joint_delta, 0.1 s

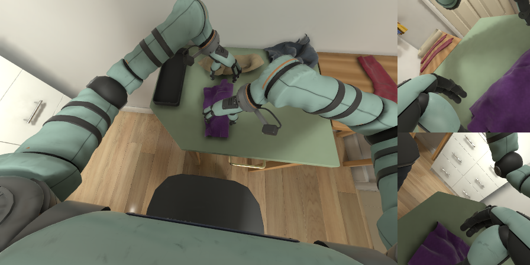R joints 68 48 -49 130 99 -82 23, 386 -20 819, -1 0 -100, 4 100 0, 59, tips 12 3 104, 18 75 105, 3 75 105. L joints 75 29 -39 83 110 -93 -9, 556 -21 818, -1 -5 -100, 4 100 -5, 63, tips 13 -1 104, 18 -77 106, 3 -77 105. Torso joints 128. Base. Camera 208 9 1203, 33 8 -94, 13 -99 -4

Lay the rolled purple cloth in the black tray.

R490512505505503504488501t500500500i500500500m500500500 L520482484477489495509501t500500500i500500500m500500500 B500500500
